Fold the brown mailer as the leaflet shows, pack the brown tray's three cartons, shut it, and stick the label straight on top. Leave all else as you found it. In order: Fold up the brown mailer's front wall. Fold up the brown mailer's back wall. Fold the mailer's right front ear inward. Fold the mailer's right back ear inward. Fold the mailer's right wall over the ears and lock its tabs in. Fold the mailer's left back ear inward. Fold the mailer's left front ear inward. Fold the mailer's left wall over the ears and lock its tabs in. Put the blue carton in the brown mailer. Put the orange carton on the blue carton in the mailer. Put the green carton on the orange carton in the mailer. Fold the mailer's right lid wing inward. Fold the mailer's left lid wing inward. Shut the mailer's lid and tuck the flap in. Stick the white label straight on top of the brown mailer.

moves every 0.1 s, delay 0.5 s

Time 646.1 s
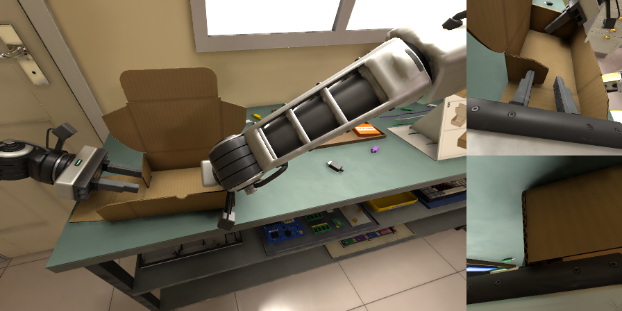C541 R497586327493579560401500488009e561502294 L450581318591541511512500401066e372535250 E506541

L489501465e500488470
L508501477
L520500498
L515501520
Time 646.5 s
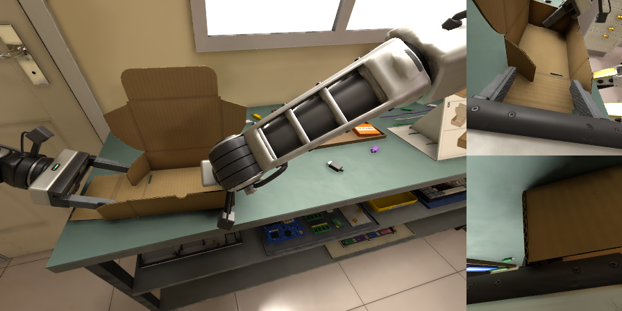C541 R497586327492579561401500487009e561502294 L434581313590541512513500401090e371530241 E506541

L506501534
L508500528
L517499515500500500476
L525500508
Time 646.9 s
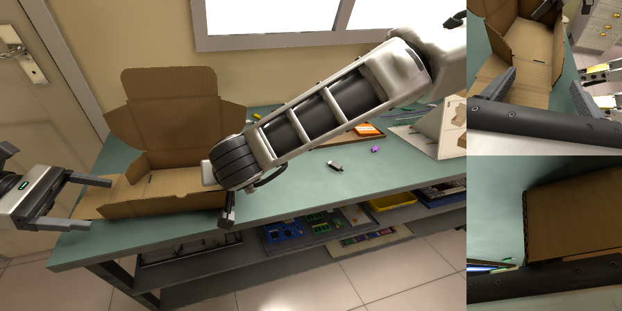C541 R497585327492579561401500487009e561502294 L435580304590541512513500401090e371527234 E506541

L530500505500500500472
L530500503
L527500503500499499510
L521500503
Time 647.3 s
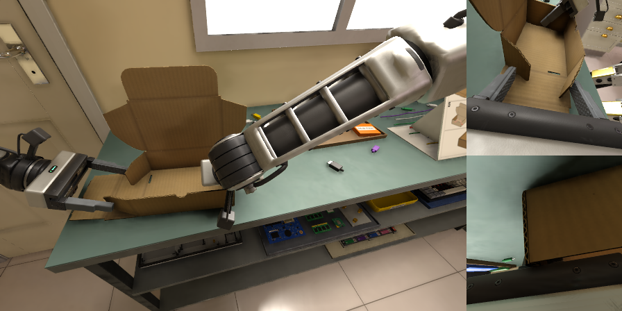C541 R497585327493579561401500488009e561502294 L440581315591541511512500401082e371532244 E506541

L514500501500500500530
L508501501
hold
hold
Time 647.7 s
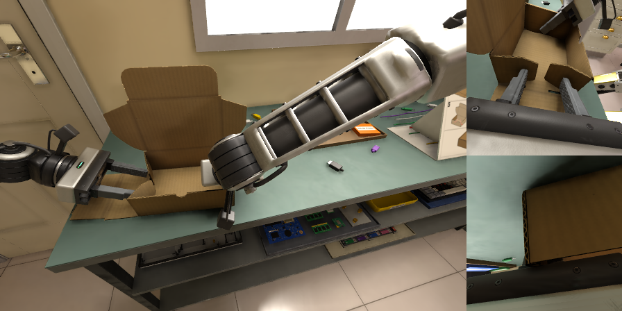C541 R497585327492579561401500487009e561502293 L452580317591541511512500401064e372535250 E506541

hold
L501500500
L500500500500500500490
L495500499500500500490
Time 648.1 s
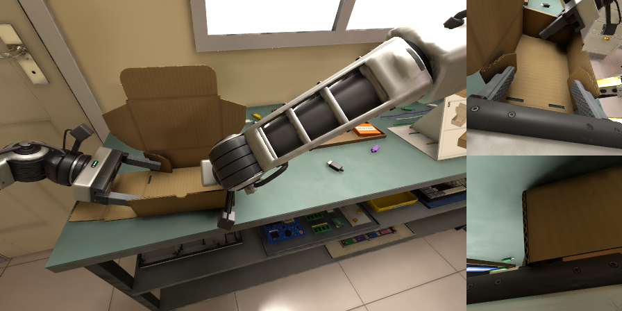C541 R497585327492579561401500487009e561502293 L456581317591541511512500401094e372536252 E506541

L486500498500500500490
L472501497500500500490
R501502502 L461500498500500500460
R506501508 L458499506500500498460
R513501517 L461498515501500496460
R519501524 L466498523501500496466
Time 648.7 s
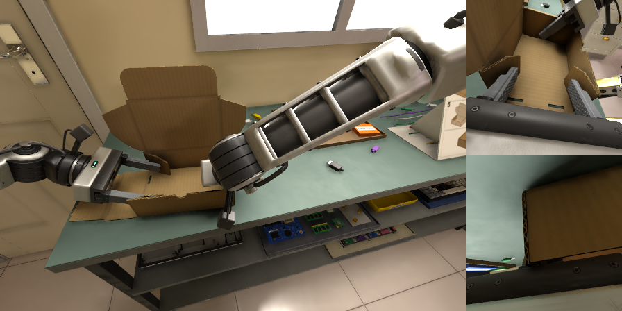C541 R497585326492579561401500487009e561502293 L454580317591541511512500401076e372535250 E506541

R521501526 L468498526500500496500
R520501524500501506500 L466498524500500495500
R517502520499501511500 L466499519501500496500
R511502512499500513500 L481503511501500498500
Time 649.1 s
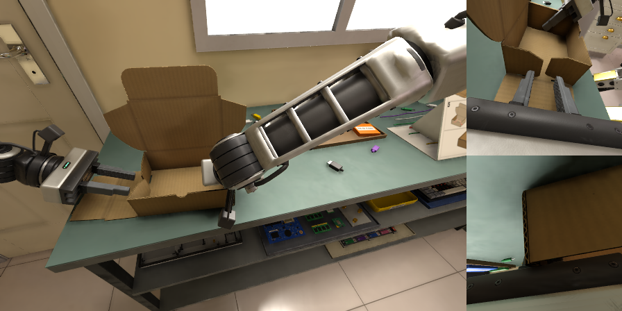C541 R499585330492579561401500487009e564502293 L437580319592538512512500401004e371533247 E506541

R505501506500500512500 L500508505500500499500
R502501502501500507500 L524507504
L543503505e502501508
L551501506e503501510
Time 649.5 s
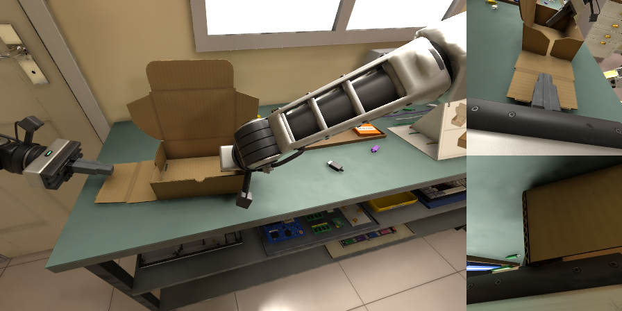C541 R507585339486579559401492488009e575505292 L422579329594532512512500401000e373538254 E506541

L548500506e503501509
L530500503
hold
hold
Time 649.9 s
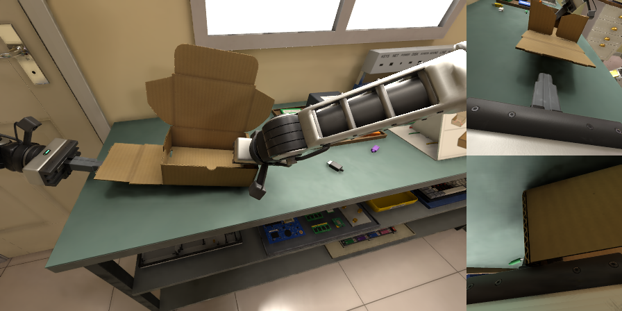C541 R508585340478578559403481488009e581507291 L427581331595531511512500401000e374539258 E506541

hold
R501502501501500499500 L500494501510504502500
R500502501501500496500 L501488501519509505500
R500502501502500495500 L502489501523511506500
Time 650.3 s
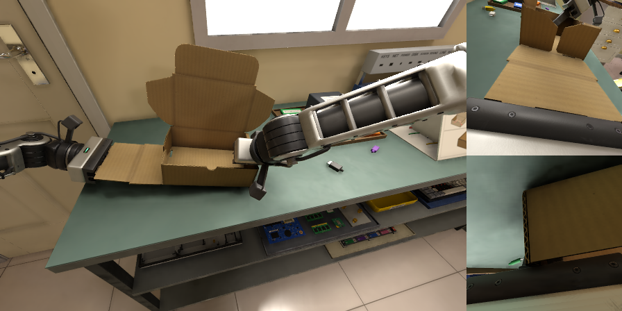C541 R508586340478578559403481488009e581507291 L443581332594531512512500401000e375540260 E506541

R500502501502500495500 L503494501523511506500
R500502501501500495500 L505497501523511505500
R500502501501501494500 L507497500523511505500
R500502501502501494500e486494502 L509498500523511506500
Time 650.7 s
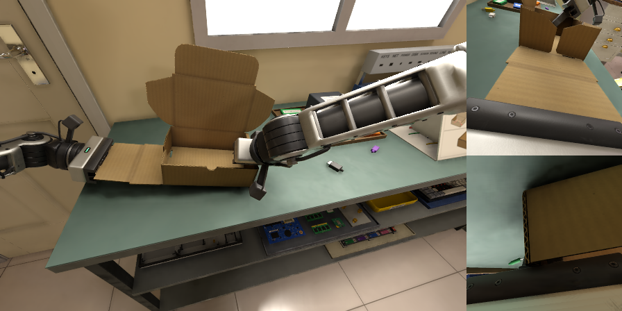C541 R508586340479578559402482488009e580507291 L443580333594532511508510401000e375539260 E506541

R501502501502501494500 L510498500523511506500
R501502501501502494500 L511500501523511505500
R501503501501502494500 L511501501523511505500
L510498500523511505500
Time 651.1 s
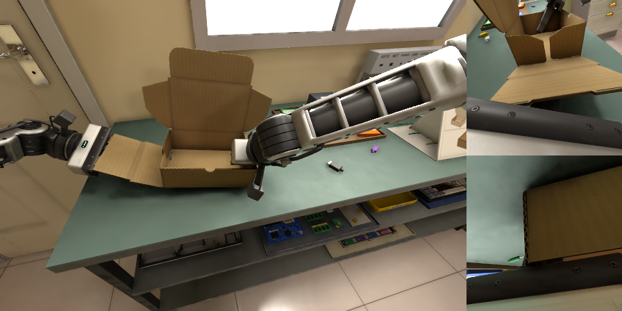C541 R508586340483579559401489487009e577505292 L445577333593537508490543410000e375539261 E506541

R501502501501502497500 L509495500523511506500
L508493500523511506500
L508491501523511505521
L510489501523511505500
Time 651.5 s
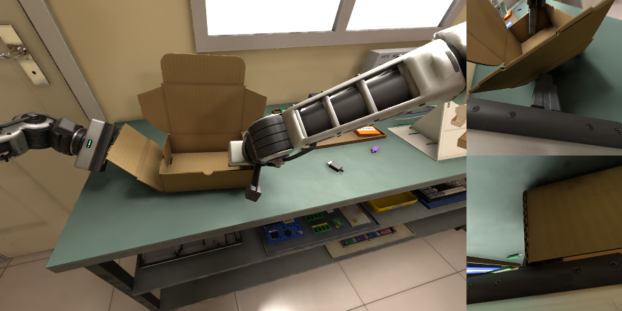C541 R508586340490579560401497486009e572503292 L449577334590544507470572437000e376540263 E506541

L513488502522510505529
L514491502515503505500
L515496502508496505508
L513499501504493510500
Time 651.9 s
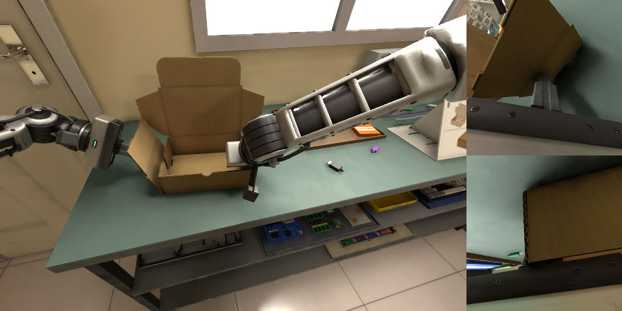C541 R508586340491579561401499487009e571503292 L452575334587548508457584467000e376540263 E506541

L511502500502492516506
L510504500502492519500
L508506500503493521500e506493515
L506508501504493521500e508492518
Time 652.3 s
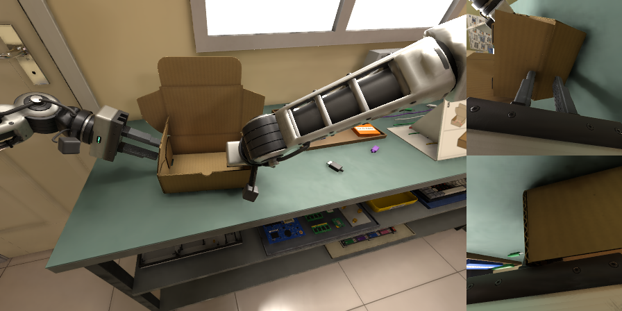C541 R508585340491579561401498488009e572503292 L457571335584553515448585494038e376539263 E506541

L504509501504494520500
L504513500505494520500
L503516500505495520500
L503518500505496520500
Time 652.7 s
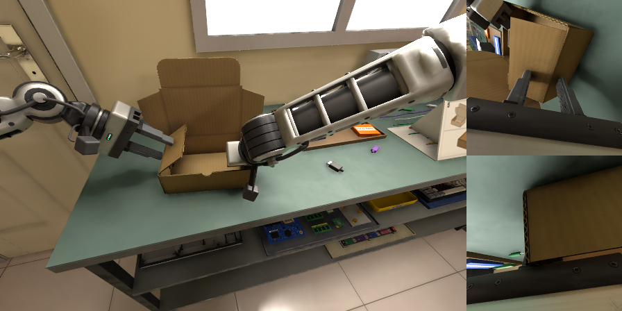C541 R508586340493579561401500488009e571503293 L461571335567570526430571492043e377536267 E506541

L501519501505496520497
L500518500506496518500
L498519500506497517491
L496518499505498519500
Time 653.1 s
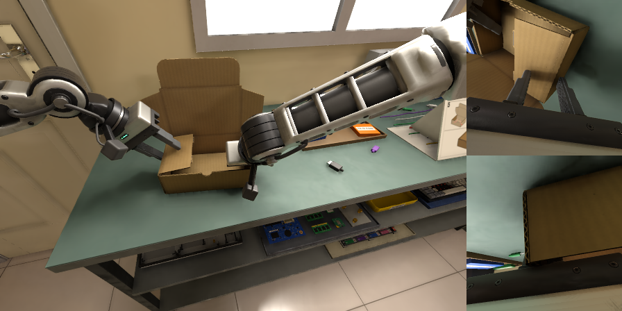C541 R508586340494580560401501488009e570503292 L462574335537585538410543490044e381534275 E506541

L496516499506499518490
L493509500507499512500
L494505499507499505490
L492504499506499501490
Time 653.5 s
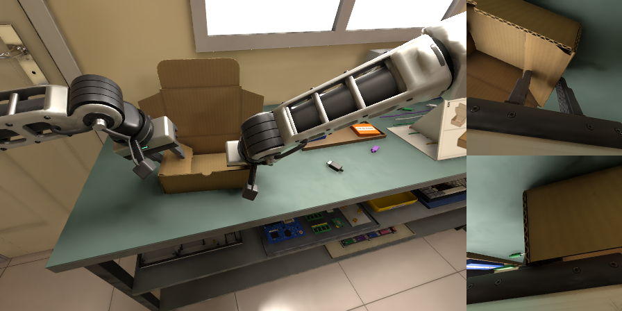C541 R508586340494580559401501489009e570503293 L461579335512587547403520488035e388534285 E506541

R498501501502499501500 L492505499504499501490
L493505500501498502490
L495505500499498503490
L495505500499498503490
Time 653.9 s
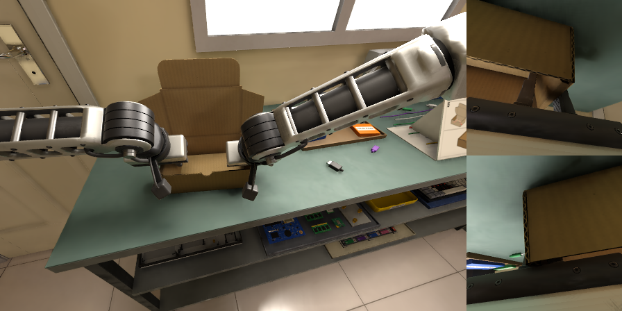C541 R508586340494580560401500489009e570503293 L460582335494582557401500489025e392535290 E506541

L496505500499499503491
L496506500499499503492
L497506500499499502493
L498506501499499501495
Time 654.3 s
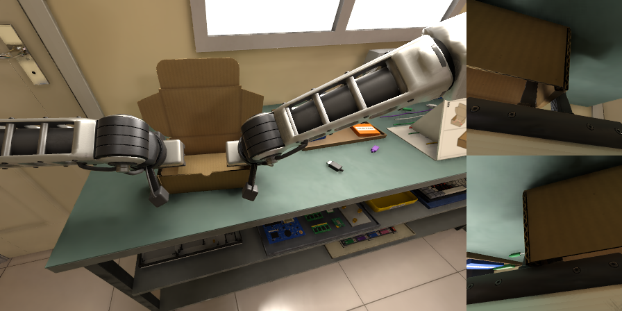C541 R508586340493580560401500488009e570503293 L459582335495578562401503489018e391535288 E506541

L499505501499499501495
hold
hold
R498501501502499501507 L499507501499500500507
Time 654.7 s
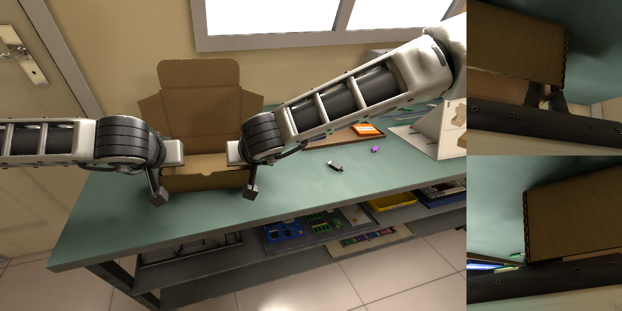C541 R508586340493580560401500488009e571503293 L459582335494578562401501488009e391535288 E506541

L499510501
R498503501 L500513500
R499506500 L500515500
R499508500 L500518500
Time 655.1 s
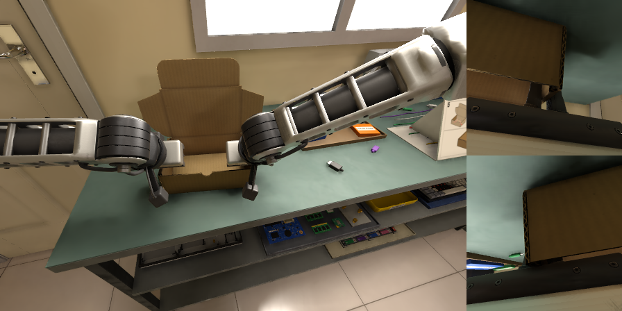C541 R508586340493580560401500488009e571503293 L458582335493578562401500488009e392535288 E506541

R499511500 L499519500
R498513500 L499519500
R499515500 L500520500e500505500
R499516500 L500519500e501502501
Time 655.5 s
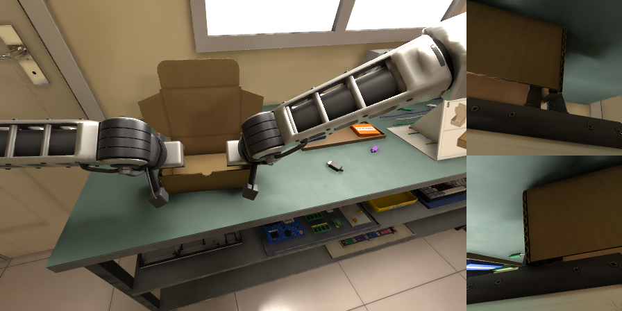C541 R508586341493580559401500488009e571503293 L458583335492578562401499488010e392536289 E506541

Le500505500
hold
hold
hold
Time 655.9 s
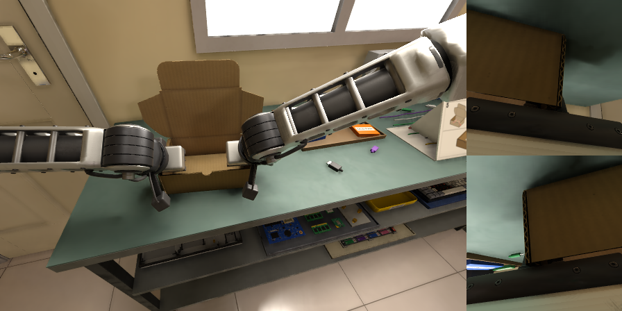C541 R508586341493580560401500488009e570503293 L458585335492578562401500488010e392537289 E506541

hold
R499509500502500500490 L499509501500500500490
R499503500502500500517 L499503501
R499502500 L500501501
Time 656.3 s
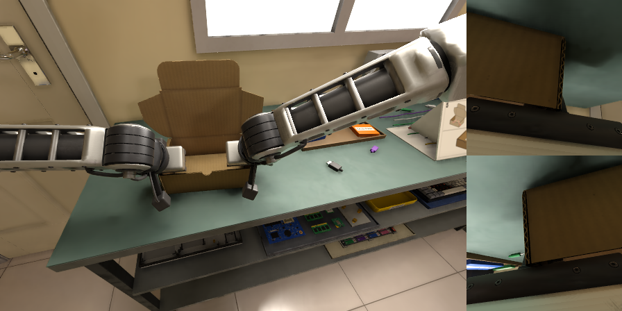C541 R508586341493580560401500488009e570503294 L458586335492579561401500488009e392536289 E506541

R499502500
R499502500502500501500
R499499499
R500481496
